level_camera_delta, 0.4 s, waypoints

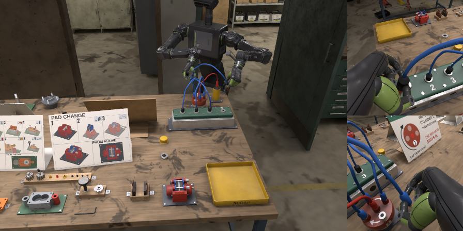R 122 913 1829, 31 78 -55, -88 0 -48, 5, tips 17 32 107, 18 58 109, 6 45 63, -11 43 56, -22 41 51. L 328 854 1628, -52 85 -2, -6 -1 100, 6, tips 18 -31 106, 19 -61 107, 6 -45 62, -10 -43 56, -22 -42 51. Base. Camera 1106, 0 55 83, 100 0 0

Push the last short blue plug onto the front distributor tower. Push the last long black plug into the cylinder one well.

R524526482502503502495t499503498i502490494m500500500r500500500l501500501 L531552447500496497494t501489495i502514492m500500500r500500500l501501501 B500500500
